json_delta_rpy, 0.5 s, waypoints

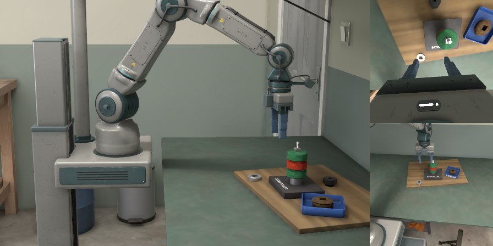R 552 -208 181, 1 0 -100, 10 -100 0, 66. Base. Camera 194 -1747 549, 5 98 -22, 100 -5 0

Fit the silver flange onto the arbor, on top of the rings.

{"arm": {"position": {"x": -53.6, "y": 51.3, "z": -92.1}, "rotation": {"roll": 0.1, "pitch": 0.2, "yaw": -0.1}}}
